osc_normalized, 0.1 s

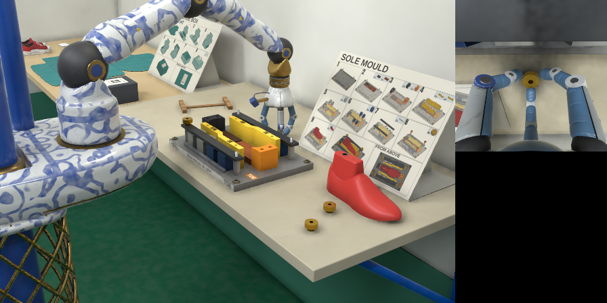R 652 61 843, 1 0 -100, 50 86 1, 34, tips 0 -25 146, 22 13 146, -22 12 146. Base. Camera -317 -1254 1487, 47 79 -40, 85 -52 -1

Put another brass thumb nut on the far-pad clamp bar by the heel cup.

[0.000, 0.000, -0.003, 0.000, 0.000, 0.000, 0.75, 0.000, -0.016, -0.003, 0.013, 0.006, -0.002, -0.013, 0.004, -0.002, 0.000, 0.000, 0.000]
